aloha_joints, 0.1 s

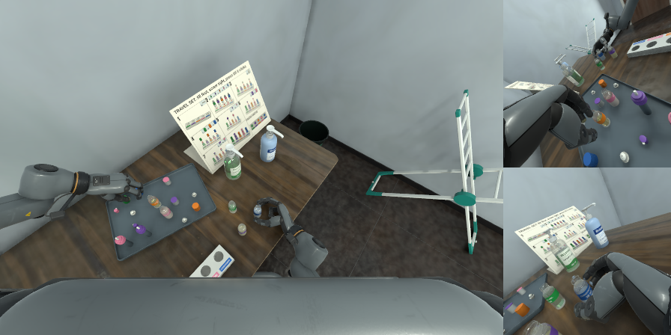R joints -30 11 -29 90 -47 17 113, 377 -29 38, 24 88 -40, 97 -26 0, 46, tips 17 16 123, 26 78 124, 6 78 125, -13 40 67. L joints 4 92 -53 90 -21 43 57, 402 406 112, 9 -7 -99, -35 93 -10, 21, tips 17 -28 124, 25 -66 124, 6 -66 124, -13 -40 67. Torso joints 735. Base. Head 0 57. Camera 120 0 726, 55 0 -84, 0 -100 0
[0.071, 1.602, -0.923, 1.567, -0.371, 0.752, 0.993, 0.22, 0.017, -0.028, 0.124, 0.025, -0.066, 0.124, 0.006, -0.066, 0.124, -0.013, -0.040, 0.067, -0.527, 0.197, -0.499, 1.570, -0.814, 0.298, 1.976, 0.48, 0.017, 0.016, 0.123, 0.026, 0.078, 0.124, 0.006, 0.078, 0.125, -0.013, 0.040, 0.067, 0.735, 0.000, 0.000, 0.000, -0.002, 0.994]

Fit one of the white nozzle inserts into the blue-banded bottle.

[0.157, 1.519, -0.975, 1.355, -0.467, 0.996, 0.885, 0.22, 0.016, -0.027, 0.124, 0.025, -0.066, 0.125, 0.006, -0.066, 0.124, -0.013, -0.040, 0.067, -0.527, 0.197, -0.498, 1.569, -0.813, 0.298, 1.976, 0.48, 0.017, 0.015, 0.123, 0.026, 0.078, 0.124, 0.006, 0.078, 0.124, -0.013, 0.040, 0.066, 0.735, 0.000, 0.000, 0.000, -0.002, 0.993]
